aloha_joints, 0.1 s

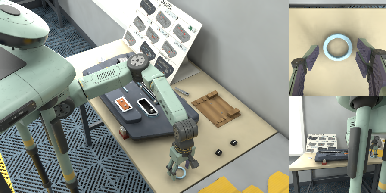R joints 25 103 93 96 78 85 -11, 376 -511 849, 0 0 -100, -94 33 0, 68. Torso joints 619. Base. Camera -243 -817 1903, 57 45 -69, 62 -79 0
[0.442, 1.790, 1.624, 1.673, 1.358, 1.491, -0.195, 0.57, 0.619, 0.000, 0.000, 0.000]

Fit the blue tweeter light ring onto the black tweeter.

[0.443, 1.781, 1.633, 1.676, 1.368, 1.482, -0.197, 0.57, 0.619, 0.000, 0.000, 0.000]
